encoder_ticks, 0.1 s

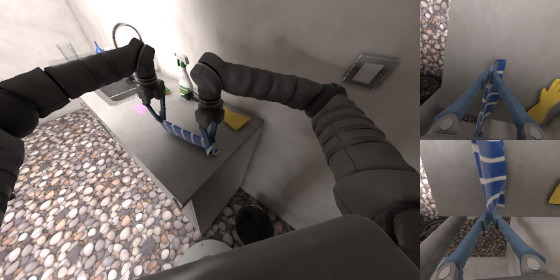R joints 86 33 -76 114 -134 128 -11, 449 -101 116, 0 0 -100, 71 -70 0, 2. L joints 98 17 -94 69 -119 111 -119, 631 82 117, 1 0 -100, 71 -70 1, 2. Camera 97 -18 516, 66 -16 -74, -23 -97 0
3031,2424,1184,3341,522,3509,1925,2,3162,2247,982,2832,693,3311,689,2

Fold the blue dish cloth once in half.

2962,2380,1169,3394,475,3481,2027,0,3113,2342,983,2978,675,3266,763,0
